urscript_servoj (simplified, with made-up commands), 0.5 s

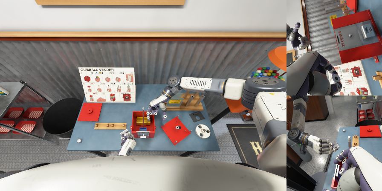R joints 67 33 -103 83 131 -64 -40, 372 -74 262, -72 -3 -69, 7 99 -12, 44, tips 15 6 124, 15 88 125, 6 44 75, -10 40 66, -21 39 59. L joints -7 34 -75 100 -87 -63 43, 315 106 155, 83 41 -39, -50 85 -17, 7, tips 15 -32 124, 15 -62 125, 7 -45 64, -10 -42 56, -22 -42 51. Torso joints 946. Base. Head 0 56. Camera 121 0 865, 56 0 -83, 0 -100 0
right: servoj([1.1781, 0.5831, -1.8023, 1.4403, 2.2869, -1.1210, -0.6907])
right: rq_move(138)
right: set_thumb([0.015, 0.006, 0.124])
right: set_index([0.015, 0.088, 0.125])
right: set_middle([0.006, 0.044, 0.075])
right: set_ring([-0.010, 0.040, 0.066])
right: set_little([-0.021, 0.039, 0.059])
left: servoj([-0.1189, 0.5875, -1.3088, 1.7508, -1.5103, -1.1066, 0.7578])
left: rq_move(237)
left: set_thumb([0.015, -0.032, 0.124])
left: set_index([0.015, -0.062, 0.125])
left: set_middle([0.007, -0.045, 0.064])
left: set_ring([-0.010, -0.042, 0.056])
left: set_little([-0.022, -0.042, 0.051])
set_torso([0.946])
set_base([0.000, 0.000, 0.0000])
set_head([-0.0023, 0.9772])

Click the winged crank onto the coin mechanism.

right: servoj([1.1767, 0.5817, -1.8024, 1.4374, 2.2870, -1.1212, -0.6923])
right: set_thumb([0.016, 0.007, 0.124])
right: set_index([0.015, 0.087, 0.125])
right: set_middle([0.007, 0.043, 0.075])
left: servoj([0.0070, 0.4830, -1.4551, 1.6431, -1.7780, -1.0297, 0.7230])
left: rq_move(255)
left: set_thumb([0.016, -0.043, 0.121])
left: set_index([0.017, -0.051, 0.122])
left: set_middle([0.007, -0.045, 0.063])
left: set_ring([-0.011, -0.042, 0.056])
set_head([-0.0035, 0.9771])
